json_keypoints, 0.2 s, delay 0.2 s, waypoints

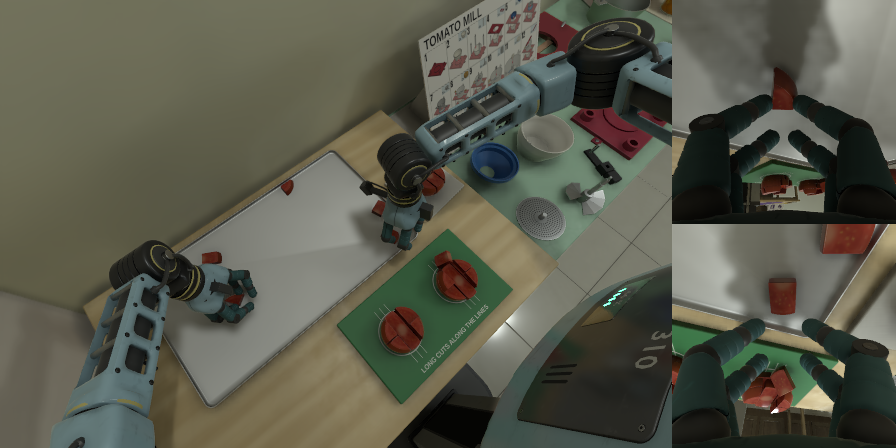R 364 -99 904, -22 -7 -97, 32 -95 0, 31, tips 19 -24 131, 19 23 131, -19 23 131, -19 -23 131. L 472 241 884, -25 -33 -91, 67 -73 8, 16, tips 18 15 131, 19 -17 131, -19 -12 130, -19 12 130. Base. Camera 247 207 1554, 31 -29 -90, -64 -76 2
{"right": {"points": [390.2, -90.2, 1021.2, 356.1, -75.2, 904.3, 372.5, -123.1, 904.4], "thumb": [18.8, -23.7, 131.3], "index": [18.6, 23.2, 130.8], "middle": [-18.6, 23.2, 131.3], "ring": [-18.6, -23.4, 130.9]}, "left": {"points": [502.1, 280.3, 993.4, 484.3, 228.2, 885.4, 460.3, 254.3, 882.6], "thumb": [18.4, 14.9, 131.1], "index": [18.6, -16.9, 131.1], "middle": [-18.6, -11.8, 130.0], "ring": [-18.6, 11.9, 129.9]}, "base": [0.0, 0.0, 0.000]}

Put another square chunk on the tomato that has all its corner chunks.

{"right": {"points": [389.8, -89.7, 1021.1, 355.7, -75.0, 904.2, 372.4, -123.1, 904.4], "thumb": [18.8, -24.2, 131.2], "index": [18.6, 23.1, 130.8], "middle": [-18.6, 23.5, 131.4], "ring": [-18.6, -23.6, 130.9]}, "left": {"points": [466.9, 249.2, 1045.1, 444.1, 202.3, 936.5, 429.9, 217.8, 934.8], "thumb": [18.4, 12.6, 130.1], "index": [18.6, -12.1, 129.6], "middle": [-18.6, -11.0, 129.8], "ring": [-18.6, 11.1, 129.8]}, "base": [0.2, 0.4, 0.001]}
